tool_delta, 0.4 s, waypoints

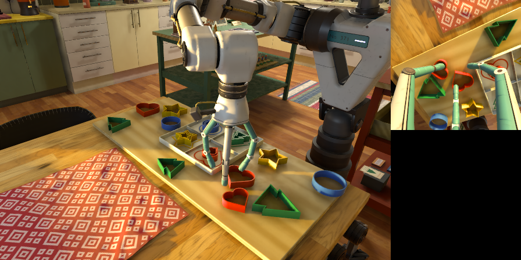R 79 428 544, 0 100 1, 18 -1 98, 69, tips 0 -41 200, 35 20 200, -35 21 200. Base. Camera 503, 0 50 87, 100 -1 0

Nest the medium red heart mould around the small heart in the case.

R467454517501500547499i500500500m500500500
